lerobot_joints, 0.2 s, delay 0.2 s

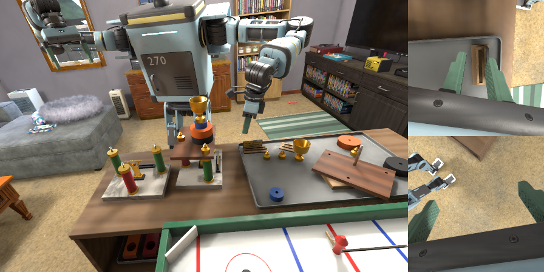R joints 110 66 -67 123 110 -98 -1, 361 -266 1200, 13 23 -97, 88 -47 1, 110. L joints 81 81 -87 115 89 -69 120, 355 392 924, 0 -19 -98, -100 2 0, 28. Torso joints 498. Base. Camera 1020 423 1301, -82 -25 -52, -23 97 -10
{"right_j1.pos": 109.7, "right_j2.pos": 66.3, "right_j3.pos": -66.8, "right_j4.pos": 123.3, "right_j5.pos": 109.7, "right_j6.pos": -97.8, "right_j7.pos": -0.5, "right_grip.pos": 100, "left_j1.pos": 80.7, "left_j2.pos": 81.4, "left_j3.pos": -86.6, "left_j4.pos": 114.9, "left_j5.pos": 88.9, "left_j6.pos": -69.0, "left_j7.pos": 120.5, "left_grip.pos": 25, "t1.pos": 497.9, "forward.pos": 0.0, "left.pos": 0.0, "turn_left.pos": 0.0}

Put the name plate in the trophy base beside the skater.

{"right_j1.pos": 109.7, "right_j2.pos": 66.2, "right_j3.pos": -66.8, "right_j4.pos": 123.3, "right_j5.pos": 109.6, "right_j6.pos": -97.8, "right_j7.pos": -0.5, "right_grip.pos": 100, "left_j1.pos": 73.5, "left_j2.pos": 85.0, "left_j3.pos": -90.2, "left_j4.pos": 115.9, "left_j5.pos": 83.8, "left_j6.pos": -56.8, "left_j7.pos": 133.2, "left_grip.pos": 25, "t1.pos": 497.9, "forward.pos": 0.0, "left.pos": 0.0, "turn_left.pos": 0.0}
